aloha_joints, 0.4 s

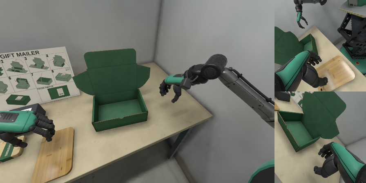R joints 23 58 -12 128 62 -79 11, 436 -222 153, -1 0 -100, 87 49 -1, 41, tips 15 19 124, 21 75 125, 4 74 125, -13 76 122, -27 78 109. L joints -2 54 18 122 95 -97 -51, 330 290 129, -6 1 -100, -19 98 2, 57, tips 15 -11 124, 21 -83 125, 4 -82 126, -12 -83 121, -28 -85 109. Torso joints 293. Base. Head -10 38. Camera 118 -17 504, 72 -13 -68, -17 -99 1
[-0.043, 0.937, 0.315, 2.132, 1.652, -1.700, -0.891, 0.59, 0.015, -0.011, 0.124, 0.021, -0.083, 0.125, 0.004, -0.082, 0.126, -0.012, -0.083, 0.121, -0.028, -0.085, 0.109, 0.397, 1.007, -0.212, 2.228, 1.084, -1.382, 0.200, 0.43, 0.015, 0.019, 0.124, 0.021, 0.075, 0.125, 0.004, 0.074, 0.125, -0.013, 0.076, 0.122, -0.027, 0.078, 0.109, 0.293, 0.000, 0.000, 0.000, -0.173, 0.669]

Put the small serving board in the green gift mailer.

[-0.043, 0.937, 0.314, 2.133, 1.652, -1.700, -0.890, 1.00, 0.017, 0.033, 0.111, 0.021, -0.129, 0.108, 0.004, -0.128, 0.111, -0.012, -0.120, 0.111, -0.030, -0.117, 0.093, 0.396, 1.007, -0.210, 2.228, 1.085, -1.381, 0.199, 0.43, 0.015, 0.019, 0.125, 0.021, 0.074, 0.125, 0.004, 0.074, 0.125, -0.013, 0.075, 0.122, -0.027, 0.078, 0.109, 0.293, 0.000, 0.000, 0.000, -0.175, 0.669]
